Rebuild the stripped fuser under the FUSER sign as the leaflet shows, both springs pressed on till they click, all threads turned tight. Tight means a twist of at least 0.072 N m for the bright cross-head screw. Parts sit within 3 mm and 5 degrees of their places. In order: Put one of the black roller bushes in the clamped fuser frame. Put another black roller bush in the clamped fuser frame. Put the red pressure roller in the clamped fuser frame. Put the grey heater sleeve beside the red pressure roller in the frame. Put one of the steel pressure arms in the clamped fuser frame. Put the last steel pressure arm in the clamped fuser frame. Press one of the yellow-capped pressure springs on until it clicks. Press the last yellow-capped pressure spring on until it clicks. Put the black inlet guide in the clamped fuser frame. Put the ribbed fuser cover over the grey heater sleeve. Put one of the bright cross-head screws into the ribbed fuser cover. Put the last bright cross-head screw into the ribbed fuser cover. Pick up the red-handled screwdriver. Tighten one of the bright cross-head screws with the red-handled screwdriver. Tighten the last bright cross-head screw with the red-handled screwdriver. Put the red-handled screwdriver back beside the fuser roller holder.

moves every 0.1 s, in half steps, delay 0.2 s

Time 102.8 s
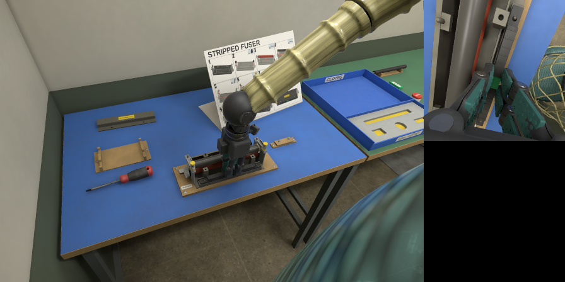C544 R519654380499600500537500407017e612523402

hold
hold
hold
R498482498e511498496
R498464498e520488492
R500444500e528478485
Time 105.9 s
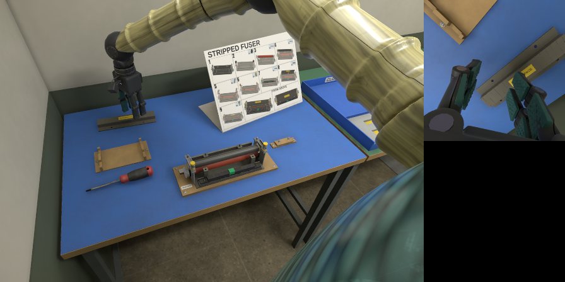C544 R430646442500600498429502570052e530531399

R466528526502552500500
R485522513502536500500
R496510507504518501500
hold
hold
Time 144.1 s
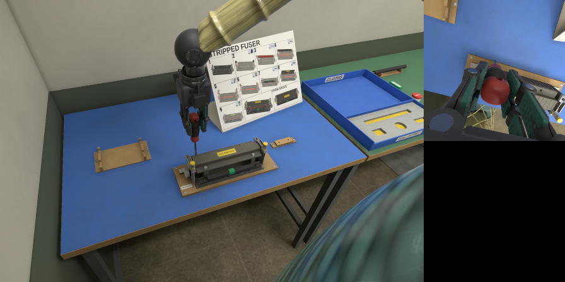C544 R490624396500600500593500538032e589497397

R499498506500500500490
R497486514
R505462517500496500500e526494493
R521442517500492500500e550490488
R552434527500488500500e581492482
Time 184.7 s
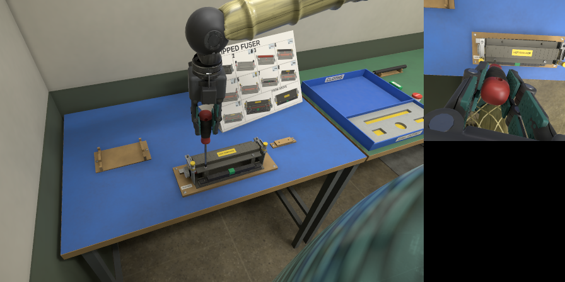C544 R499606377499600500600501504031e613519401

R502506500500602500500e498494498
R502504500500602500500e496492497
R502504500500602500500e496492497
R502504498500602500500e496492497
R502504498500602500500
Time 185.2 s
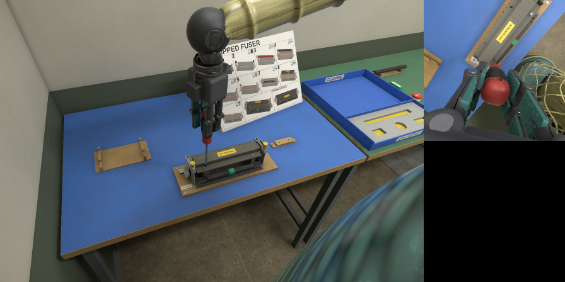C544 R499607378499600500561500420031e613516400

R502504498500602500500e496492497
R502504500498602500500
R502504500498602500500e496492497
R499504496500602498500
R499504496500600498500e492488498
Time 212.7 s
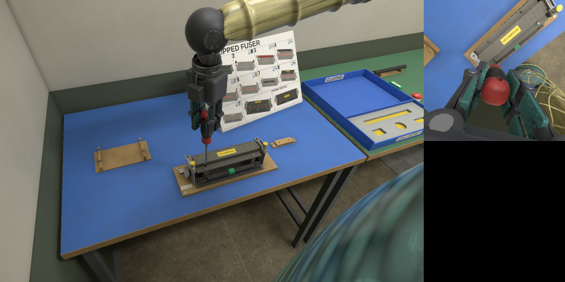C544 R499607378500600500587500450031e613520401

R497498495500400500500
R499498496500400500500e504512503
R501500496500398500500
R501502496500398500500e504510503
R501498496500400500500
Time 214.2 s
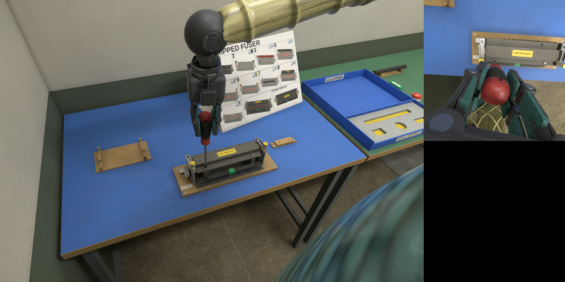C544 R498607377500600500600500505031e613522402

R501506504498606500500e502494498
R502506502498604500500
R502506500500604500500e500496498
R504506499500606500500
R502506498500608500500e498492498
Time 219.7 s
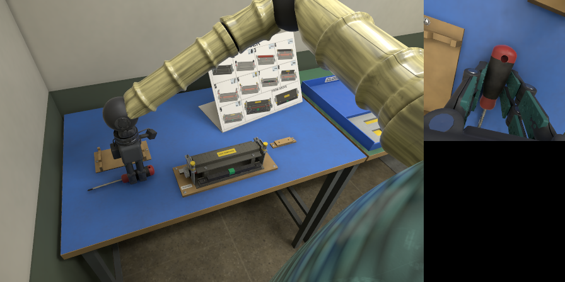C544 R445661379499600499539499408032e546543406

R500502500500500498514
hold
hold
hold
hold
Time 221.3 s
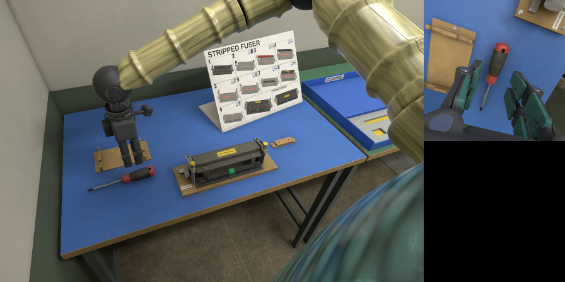C544 R445637379500600500539500408046e552529405

R498484500e500492498
hold
hold
hold
hold
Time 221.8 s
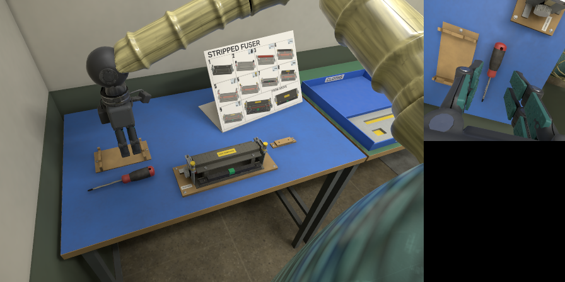C544 R445628379500600500539500408046e554525405

hold
hold
hold
hold
hold
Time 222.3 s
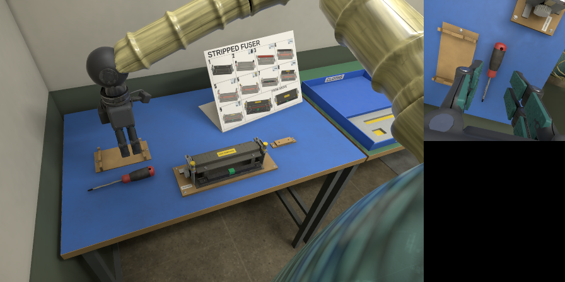C544 R445628379500600500539500408046e554525405

hold
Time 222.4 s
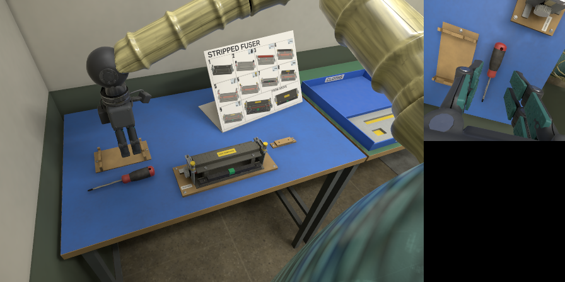C544 R445628379500600500539500408046e554525405

hold
hold
hold
hold
hold
hold
hold
hold
hold
hold
hold
hold
hold
hold
R500500498
done
